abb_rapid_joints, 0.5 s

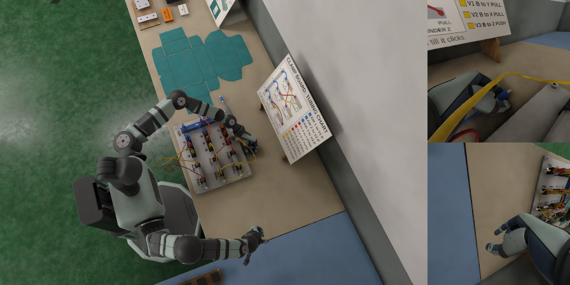R joints 156 16 -18 115 -13 -19 -141, 496 -344 940, 64 -38 -67, -18 78 -60, 13, tips 13 22 105, 13 58 106, 5 36 62, -8 34 56. L joints 97 28 39 74 -13 -16 -20, 614 75 811, -17 -68 -71, -97 24 0, 11, tips 14 -23 105, 13 -56 105, 6 -36 62, -9 -34 55. Torso joints 659. Base. Camera 316 -376 2408, 8 33 -94, 94 -33 -4
T_ROB_R: MoveAbsJ [156.0,16.1,-18.5,114.9,-12.9,-18.7,-141.2], vmax, fine, tool0;
T_ROB_R: g_MoveTo 12.7;
T_ROB_R: Set_thumb [12.7,21.7,104.7];
T_ROB_R: Set_index [13.0,57.6,105.6];
T_ROB_R: Set_middle [5.4,36.3,62.3];
T_ROB_R: Set_ring [-8.1,33.6,55.7];
T_ROB_L: MoveAbsJ [97.4,28.4,39.5,73.6,-12.7,-15.8,-19.9], vmax, fine, tool0;
T_ROB_L: g_MoveTo 11.0;
T_ROB_L: Set_thumb [13.5,-22.9,104.7];
T_ROB_L: Set_index [12.7,-56.5,105.4];
T_ROB_L: Set_middle [5.5,-36.5,62.5];
T_ROB_L: Set_ring [-8.7,-34.2,55.3];
Set_torso [658.7];
Set_base [0.0,0.0,0.0];

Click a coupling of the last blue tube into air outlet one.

T_ROB_R: MoveAbsJ [155.9,16.1,-18.4,114.8,-12.9,-18.8,-141.1], vmax, fine, tool0;
T_ROB_R: g_MoveTo 13.1;
T_ROB_R: Set_thumb [12.7,21.9,104.4];
T_ROB_R: Set_index [12.2,57.6,106.0];
T_ROB_R: Set_middle [5.4,36.2,61.5];
T_ROB_R: Set_ring [-8.1,34.3,56.0];
T_ROB_L: MoveAbsJ [96.9,28.2,39.5,73.1,-12.6,-16.0,-19.8], vmax, fine, tool0;
T_ROB_L: g_MoveTo 0.0;
T_ROB_L: Set_thumb [12.7,-31.4,104.8];
T_ROB_L: Set_index [13.9,-47.1,106.0];
T_ROB_L: Set_middle [4.7,-36.3,62.8];
T_ROB_L: Set_ring [-8.8,-34.2,55.4];
Set_base [-0.1,0.0,0.0];
